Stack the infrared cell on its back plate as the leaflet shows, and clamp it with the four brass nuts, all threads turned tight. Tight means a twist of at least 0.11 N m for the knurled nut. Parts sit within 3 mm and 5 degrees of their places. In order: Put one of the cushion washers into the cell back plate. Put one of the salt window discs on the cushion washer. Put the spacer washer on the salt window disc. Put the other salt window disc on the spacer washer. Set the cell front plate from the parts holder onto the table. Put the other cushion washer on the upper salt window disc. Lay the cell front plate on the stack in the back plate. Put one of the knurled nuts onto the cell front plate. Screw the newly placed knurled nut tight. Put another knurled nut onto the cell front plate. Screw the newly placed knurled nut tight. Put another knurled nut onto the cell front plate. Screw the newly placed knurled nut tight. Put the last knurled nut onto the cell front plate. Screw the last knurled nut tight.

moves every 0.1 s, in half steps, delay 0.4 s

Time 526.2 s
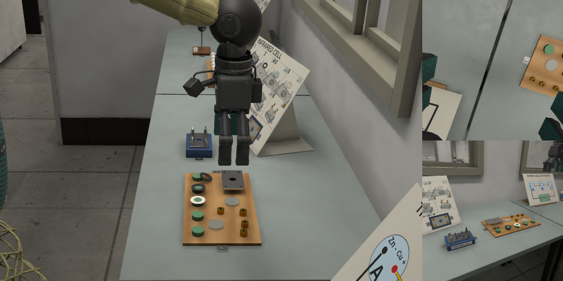C526 R509605462499600500496500600112e397516494

hold
R497500508
R493500521
R483500540500502500500
R475500561500504500500
R468500581
R465502593500504500500
R462504597
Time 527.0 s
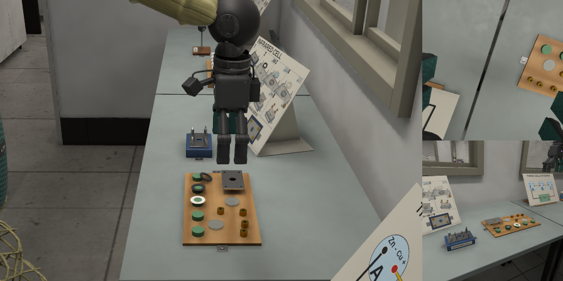C526 R507606465499600501496499600112e396516495

R462504597500502500500
R462504597500504500500
R462506597
R462508597502502500500e465492561
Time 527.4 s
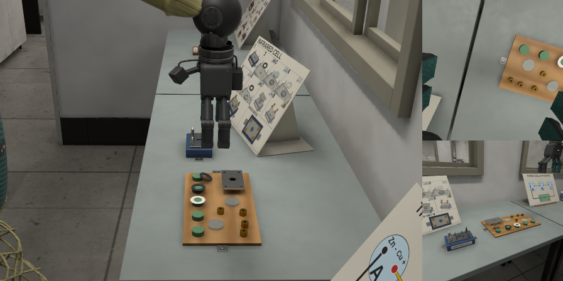C526 R501606480500600500499500600112e390512505

R463506593502504500500
R466508587
R469506576500502502500
R475508561500502502500
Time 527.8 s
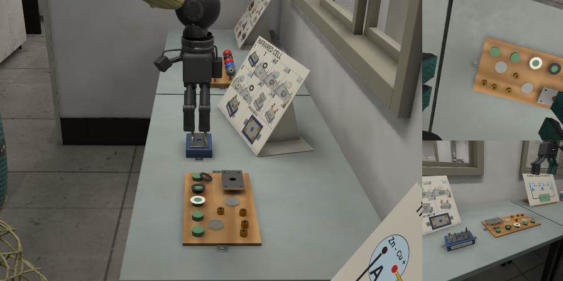C526 R492608503500600499501501600112e381508518

R480506551502504500500
R485504538
R489504526e492498501
R496504515e499498490
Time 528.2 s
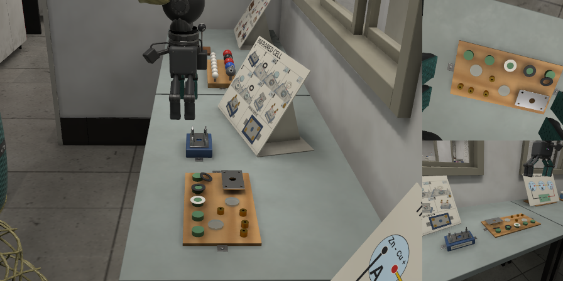C526 R485609519500600499503501600112e374507530

R500502504500502500500e501498492
Re501498496
hold
R498500500500500500460
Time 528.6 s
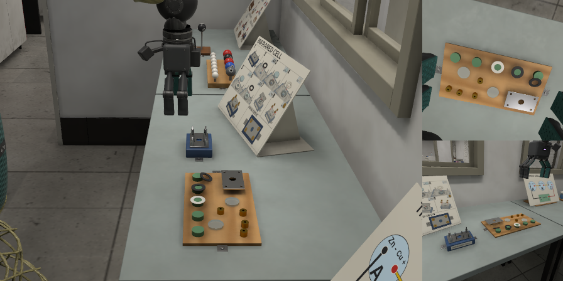C526 R482610528500600500505500600112e371507535

R503506506500504500460
R508512515502510502460e513506504
R513530527502520502460e523508493
R518552534500530500468e535510486
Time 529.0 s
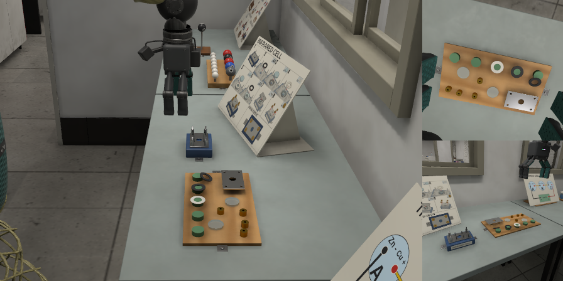C526 R482610528500600500506500600112e371507534

R521572540500534500500e546516494
R521586544500534500500e555520501
R521594544500534498500e556526511
R521594538500534498500e558528509
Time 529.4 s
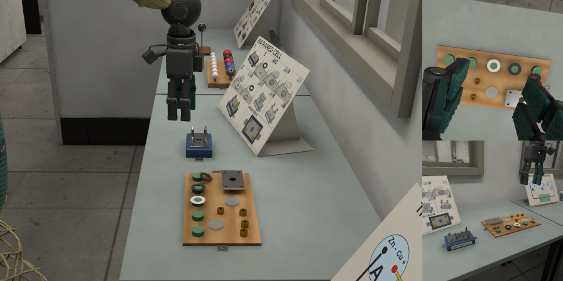C526 R484615532500600500517500599057e373508534

R516596534502536498500e558532513
R516596530502536500500e559532507
R513590527500534500500e554534514
R511580521500534498500e547532508
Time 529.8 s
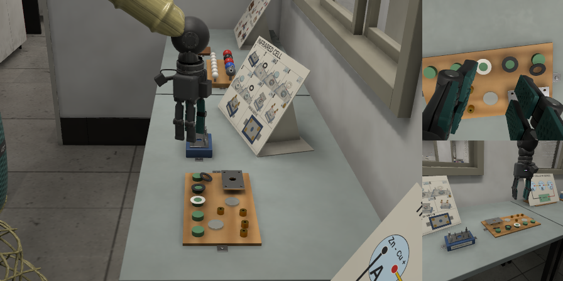C526 R488634541500600500542500591044e385513534

R506566515502534498500e537526510
R503552510502536500500e529522508
R503538506500530500500e523516505
R500528504500522500500e516510498
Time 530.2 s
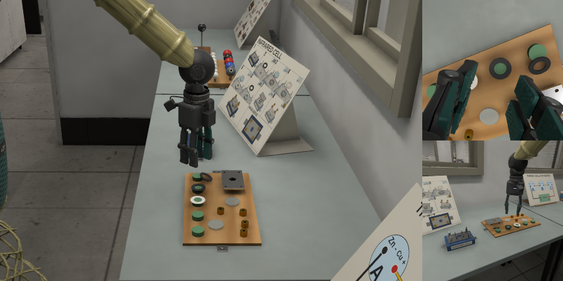C526 R492654547499600500564501577044e397520537

R500514502500514498500e508504497
Re502502498
hold
hold
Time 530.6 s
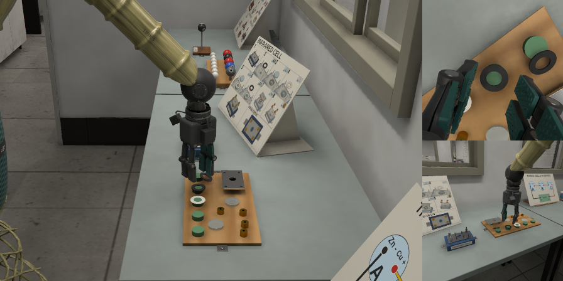C526 R493664549500600500580500560044e404525539

R500502500
R502518500
R502534500
R502538500
R500528500
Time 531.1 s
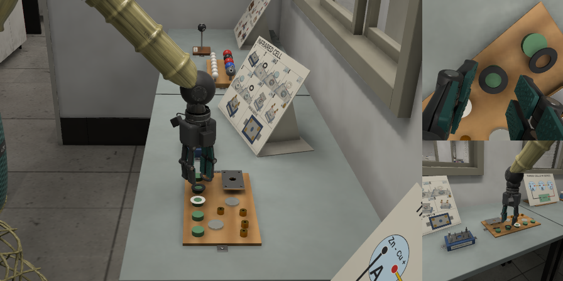C526 R493666549500600500583500556044e405526539

R498514500
R500506500
R500502500
hold
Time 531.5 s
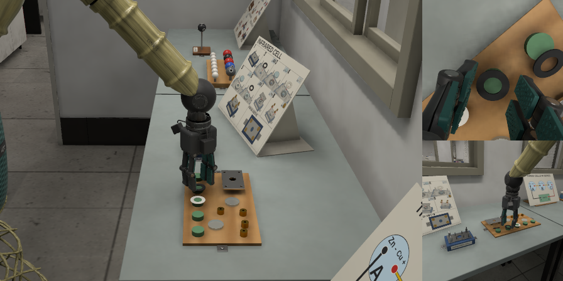C526 R493671549500600500583500556044e409528539

R500498500502500500487
hold
R500500500
hold
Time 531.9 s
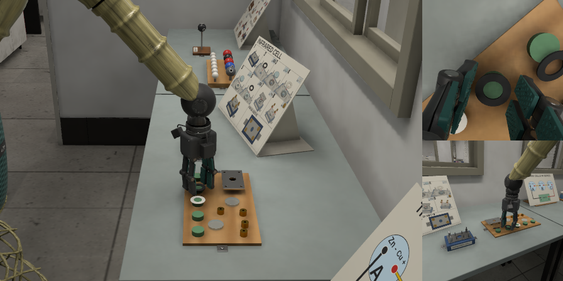C526 R493674549500600500583500556044e410529539

hold
R498500500498500500496
hold
hold
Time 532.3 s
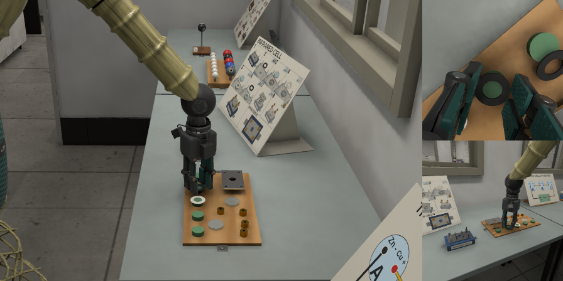C526 R493673549500600501583499556035e410529538

hold
R500488502
R501472506
R499456526e478484501
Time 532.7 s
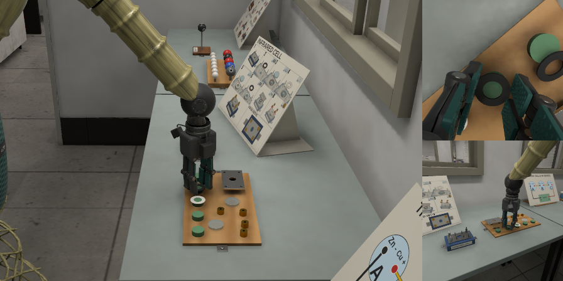C526 R493673549500600500583500556034e410529539

R498450553500496500500e479482494
R499454577500494500500e482488504
R497464593502492502500e493496505
R497474603502492502500e502502502
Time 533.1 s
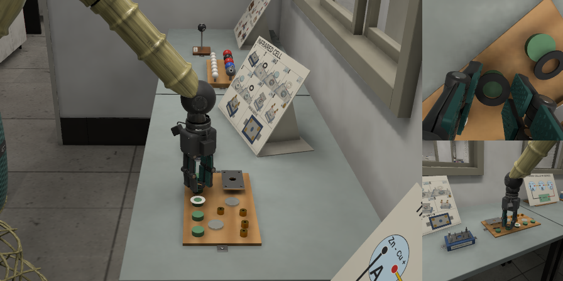C526 R493671550500600500583500556034e408528539

R499480605500492500500e510508499
R499486605500492500500e518512498
R499490605502492500500e517516510
R497494605502492500500e522520513
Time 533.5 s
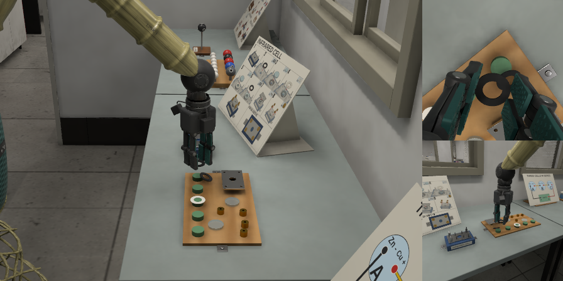C526 R492661565500600500580500560034e404525540

R497496603502492500500e523524519
R499500591502492500500e526526513
R500502579502492500500e527526509
R498506563502492500500e527524503
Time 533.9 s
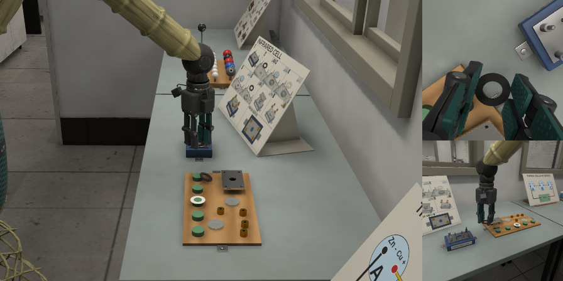C526 R492658587500600500577500564034e407528542

R498506551502492500500e528522497
R498508534502492500500e522518497
R500506520e510512503
R499506510500498500500e505506505
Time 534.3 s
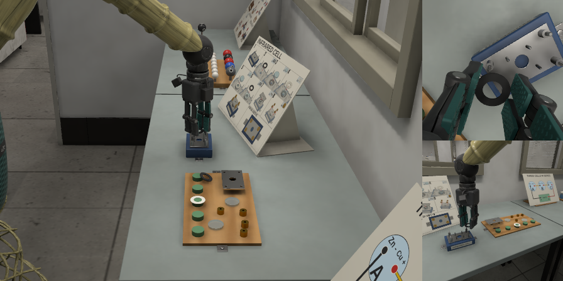C526 R491658605500600500573500568034e412533546

hold
hold
hold
R504506501
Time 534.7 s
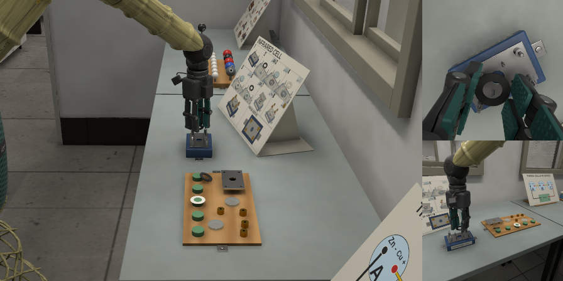C526 R491659615500600501569500572034e416537546

R509516505
R506530503
R502538502
R500532500
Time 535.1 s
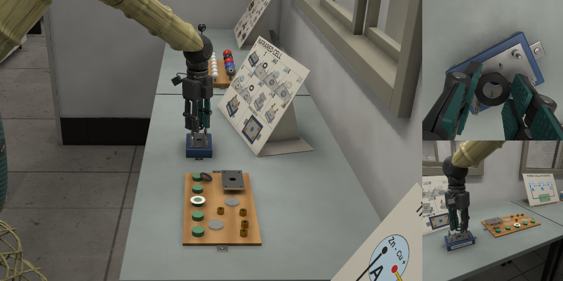C526 R491660616500600500569500573034e417537546

R500522500
R500512500e509508495
R498510500e512508486
R500506500e514508484
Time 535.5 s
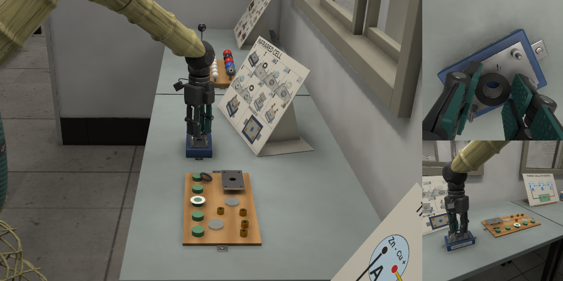C526 R492664616500600500569500573034e419541548

R500504500500502500500e512506486
R500502500
hold
hold
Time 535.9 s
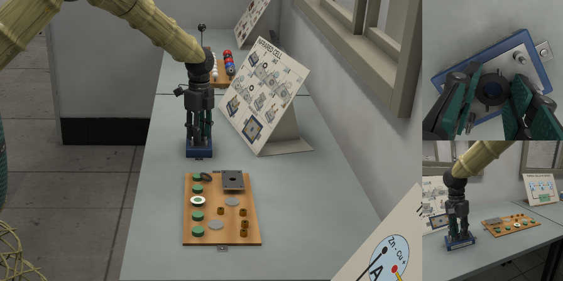C526 R492669616500600500569500573034e421543548

R500500500500500500510
R500500500500500500509
hold
hold
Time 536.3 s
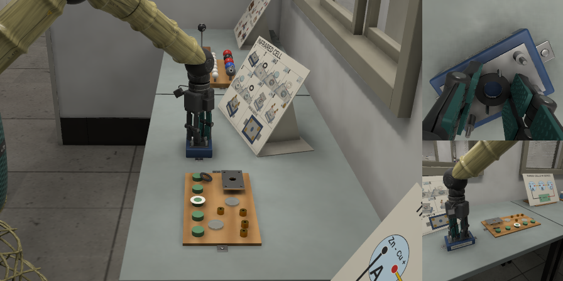C526 R492670616500600500569500572034e423543546

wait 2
R500484500
R500468496
R505456477
R512458452500504500500
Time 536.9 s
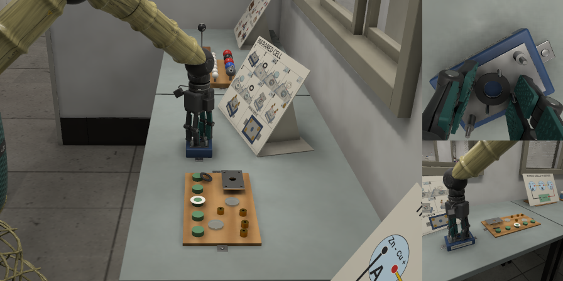C526 R492670616500600500569500572043e423543546

R521472423500506500500e499478442
R526488400500508500500
R531498389500508500500
R529498390500510500500
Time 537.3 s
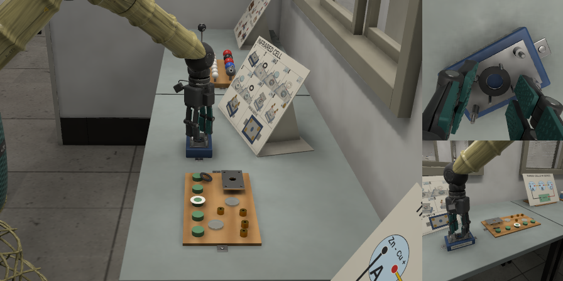C526 R493664614500600500569500572043e421540544

R529498392500510500500e506492433
R529500392498508500500e508496431
R529504390498508500500
R529504392498508500500
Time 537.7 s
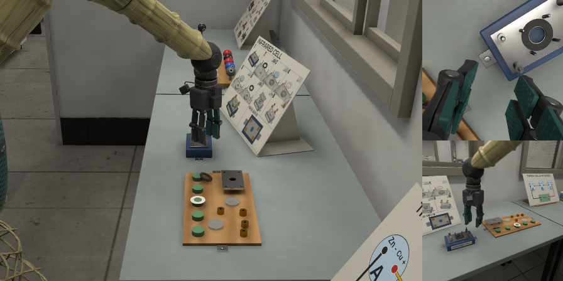C526 R498660595500600501573499568043e421536530

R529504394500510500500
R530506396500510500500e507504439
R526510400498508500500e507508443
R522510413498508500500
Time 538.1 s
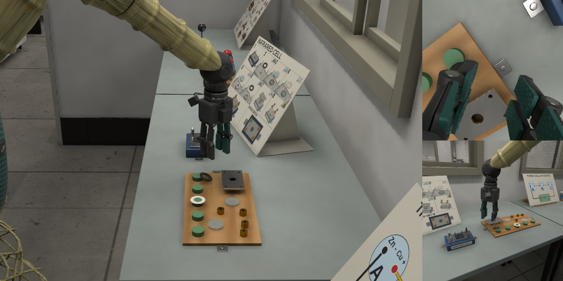C526 R505661571500600501577499563043e422535516

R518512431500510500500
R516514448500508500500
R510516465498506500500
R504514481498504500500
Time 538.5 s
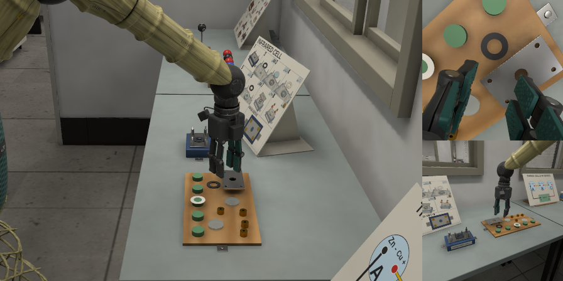C526 R511662549500600501581500558043e424536502

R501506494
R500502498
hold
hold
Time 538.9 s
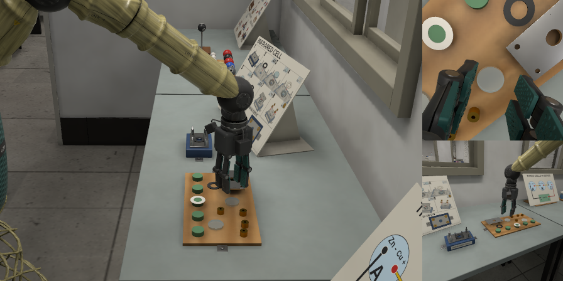C526 R514665537500600501584500554043e425537497

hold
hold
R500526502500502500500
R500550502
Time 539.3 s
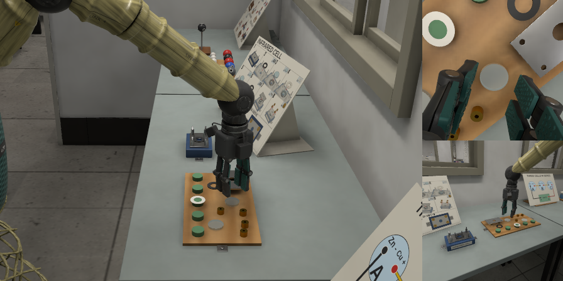C526 R514666536500600500585500552043e425538497

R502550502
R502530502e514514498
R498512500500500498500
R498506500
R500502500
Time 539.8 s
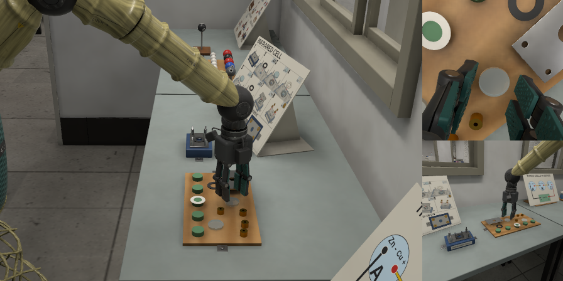C526 R514672536500600500586500552043e428540498

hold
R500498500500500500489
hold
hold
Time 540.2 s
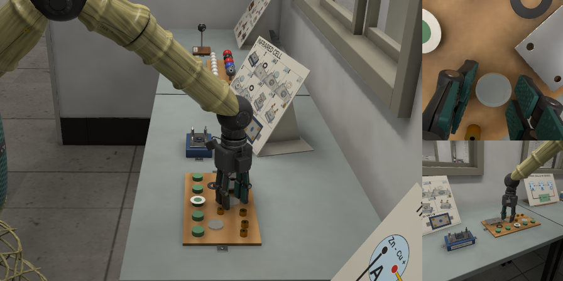C526 R515676536500600500586500552043e429542498

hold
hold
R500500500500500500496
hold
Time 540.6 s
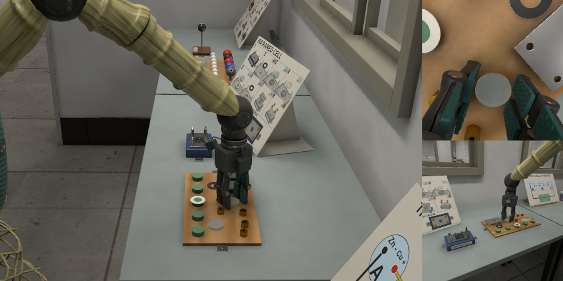C526 R515676536500600500586500552035e429542498

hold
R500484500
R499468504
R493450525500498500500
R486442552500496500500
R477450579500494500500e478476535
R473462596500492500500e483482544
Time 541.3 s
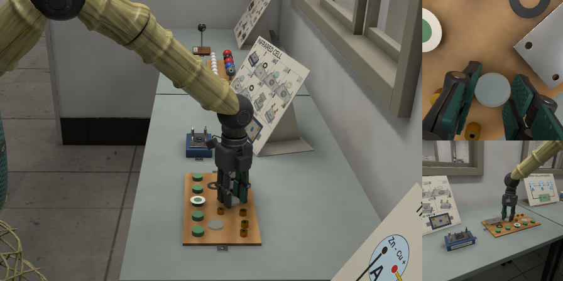C526 R515674536500600500586500552035e429541498

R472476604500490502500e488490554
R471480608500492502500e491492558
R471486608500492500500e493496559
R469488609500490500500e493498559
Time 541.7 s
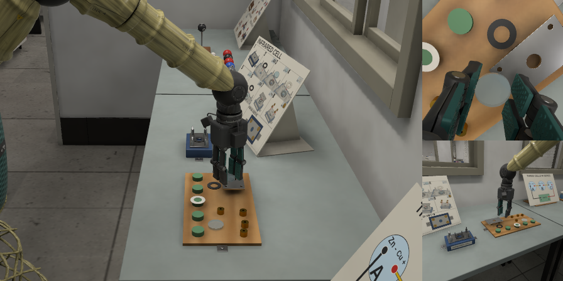C526 R511663549501600500584499555035e424536503

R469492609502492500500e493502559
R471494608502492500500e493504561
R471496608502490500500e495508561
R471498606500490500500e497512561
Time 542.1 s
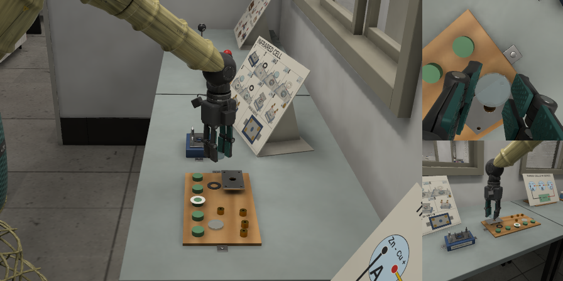C526 R506660569500600500580500559035e422534515

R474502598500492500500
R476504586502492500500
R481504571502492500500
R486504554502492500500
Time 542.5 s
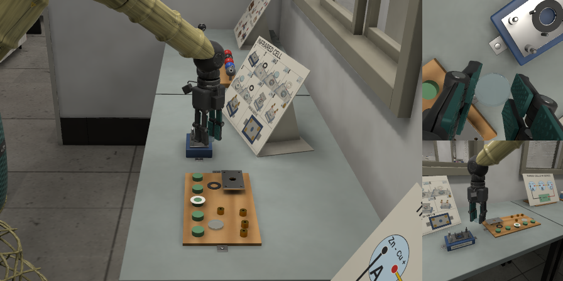C526 R499658592500600500576500565035e420535529

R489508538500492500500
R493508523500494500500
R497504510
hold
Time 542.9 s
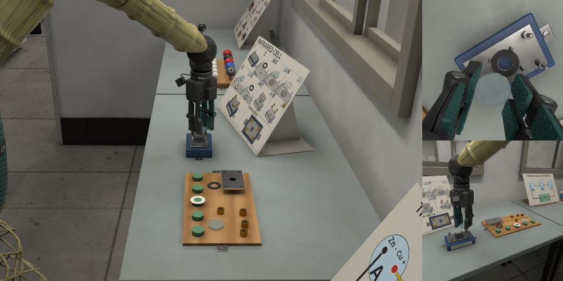C526 R494659610500600500572500569035e419538541

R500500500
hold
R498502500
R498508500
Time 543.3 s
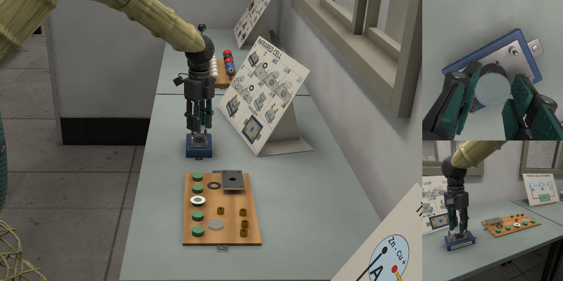C526 R492660616500600500569500572035e419539544

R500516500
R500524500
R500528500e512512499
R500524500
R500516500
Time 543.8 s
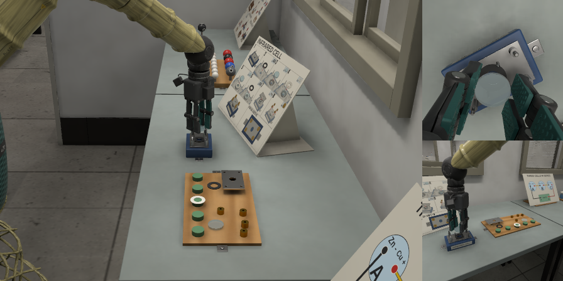C526 R492661616500600500569500572035e419540545

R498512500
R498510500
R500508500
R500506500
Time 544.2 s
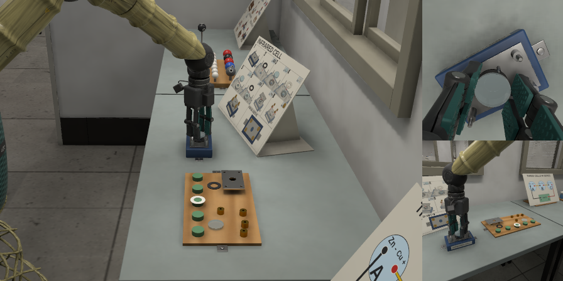C526 R492666616500600500569500572035e422542545

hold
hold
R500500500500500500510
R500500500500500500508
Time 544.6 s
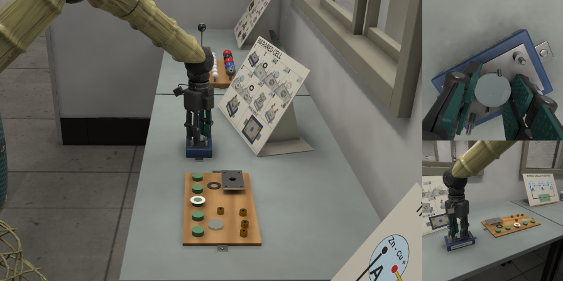C526 R492669616500600500569500572035e422543546

hold
hold
hold
hold
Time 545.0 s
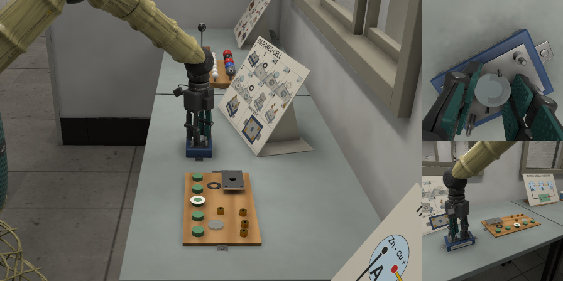C526 R492669616500600500569500572035e422543546

R500484500
R500468496
R499458476
R500462448
R500474417
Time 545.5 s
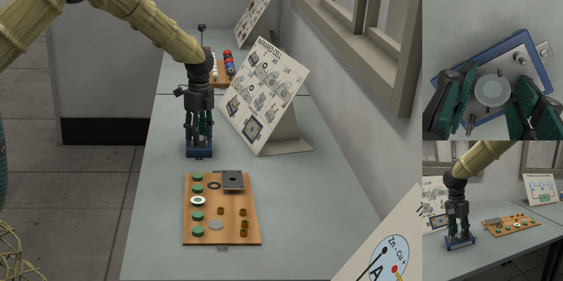C526 R492669616500600500569500572043e422543546

R499488397e495470424
R500496389e498474418
R500498389e494478422
R500500389e491480425
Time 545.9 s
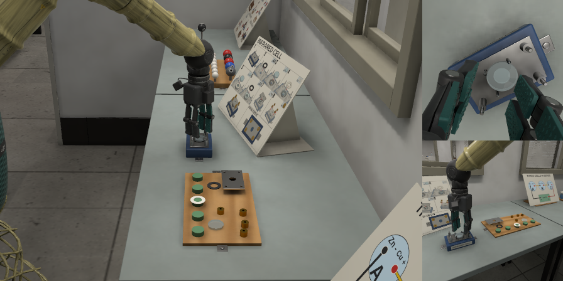C526 R492662611500600500569500572043e419538541

R500500389e491482427
R501502389e491486427
R501504389e489488429
R499506389e489490429
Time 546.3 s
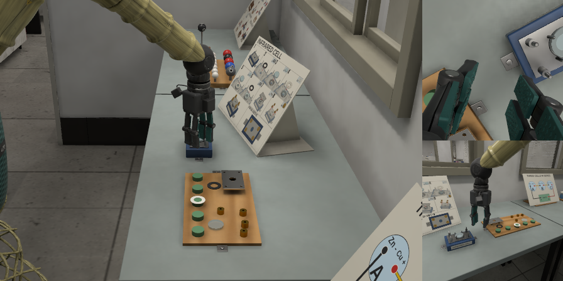C526 R492660588500600501569499572043e418532524

R499506393e489494431
R500510403e490498439
R500510415e492500449
R500512432e495500458
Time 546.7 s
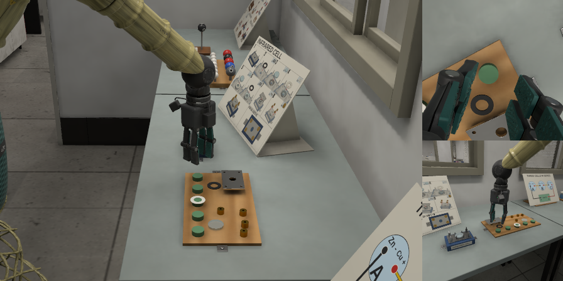C526 R493661564500600501569499572043e416529508

R499512446
R500514466
R500512480
R501508492
